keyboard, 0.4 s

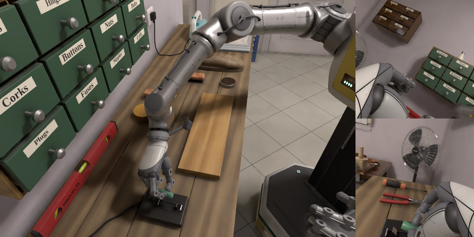R -67 600 365, 25 88 -40, -52 -23 -82, 0, tips 18 40 122, 20 62 123, 7 49 68, -11 47 60. L 254 412 219, -60 18 78, 78 37 51, 104, tips 9 10 133, 25 -112 135, 7 -113 135, -11 -113 131. Camera 661, -4 66 75, 100 6 0

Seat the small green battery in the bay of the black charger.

R> a1 f6 s9 i5 q11 j2 thumb 0 1 0
